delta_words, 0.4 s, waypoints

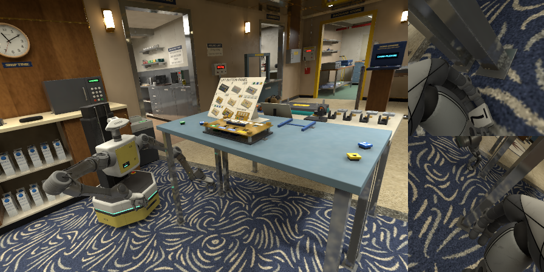R -547 906 1168, 0 100 0, 80 0 59, 43, tips 14 21 134, 26 81 135, 7 81 135, -11 44 71. L -38 1175 1697, 0 100 0, -100 0 -7, 28, tips 15 -28 134, 26 -72 136, 7 -73 135, -11 -44 70. Base. Camera 1196, -3 33 94, 100 9 0

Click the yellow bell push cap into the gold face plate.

R open 1t500500500r501500500 L left 1 up 22 near 1 close 16t502479494i498512497m500510497r500500495 B500500500
